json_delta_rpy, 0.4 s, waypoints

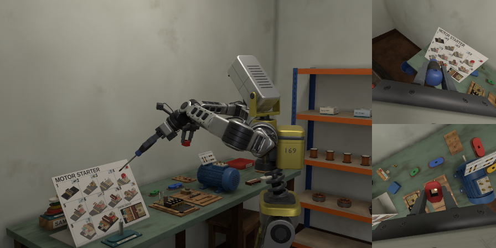R 457 -380 311, 24 -23 -94, -67 -74 1, 37. L 483 290 424, 79 0 -61, 0 -100 0, 32. Base. Camera 59 1747 717, 18 -97 -14, -98 -18 0

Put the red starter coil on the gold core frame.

{"right": {"position": {"x": 37.8, "y": 103.4, "z": -96.5}, "rotation": {"roll": 2.3, "pitch": 1.8, "yaw": 6.0}, "grip": 0.00}, "left": {"position": {"x": -0.1, "y": 0.4, "z": 0.1}, "rotation": {"roll": 0.0, "pitch": -0.1, "yaw": 0.0}, "grip": 0.21}}
